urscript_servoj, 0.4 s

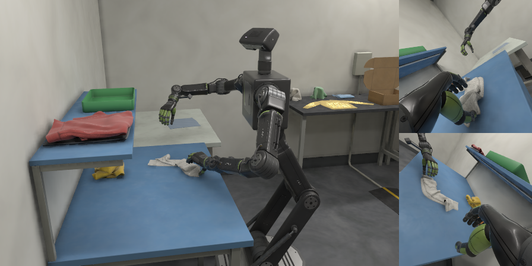R joints 49 67 -50 74 125 -67 -76, 495 -375 972, 11 22 -97, 40 88 25, 51, tips 15 14 124, 21 80 125, 4 80 125, -13 81 121, -28 82 110. L joints 21 52 -68 114 3 1 36, 354 35 857, 30 -54 -79, -37 69 -61, 59, tips 16 -10 124, 21 -84 126, 4 -84 125, -13 -83 122, -28 -84 110. Torso joints 477. Base. Camera 446 1651 1574, -6 -95 -31, -100 7 -1
servoj([0.8524, 1.1772, -0.8716, 1.2964, 2.1752, -1.1755, -1.3193]) # right
rq_move(119) # right
set_thumb([0.015, 0.014, 0.124]) # right
set_index([0.021, 0.080, 0.125]) # right
set_middle([0.004, 0.080, 0.125]) # right
set_ring([-0.013, 0.081, 0.121]) # right
set_little([-0.028, 0.082, 0.110]) # right
servoj([0.3703, 0.9024, -1.1920, 1.9812, 0.0468, 0.0148, 0.6283]) # left
rq_move(97) # left
set_thumb([0.016, -0.010, 0.124]) # left
set_index([0.021, -0.084, 0.126]) # left
set_middle([0.004, -0.084, 0.125]) # left
set_ring([-0.013, -0.083, 0.122]) # left
set_little([-0.028, -0.084, 0.110]) # left
set_torso([0.477])
set_base([0.000, 0.000, 0.0000])

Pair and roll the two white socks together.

servoj([0.8508, 1.1802, -0.8709, 1.3004, 2.1766, -1.1738, -1.3191]) # right
rq_move(120) # right
servoj([0.4277, 0.9065, -1.2525, 1.9961, 0.0620, -0.0527, 0.6397]) # left
rq_move(247) # left
set_thumb([0.017, -0.036, 0.119]) # left
set_index([0.021, -0.068, 0.124]) # left
set_middle([0.004, -0.071, 0.124]) # left
set_ring([-0.013, -0.076, 0.122]) # left
set_little([-0.028, -0.078, 0.109]) # left
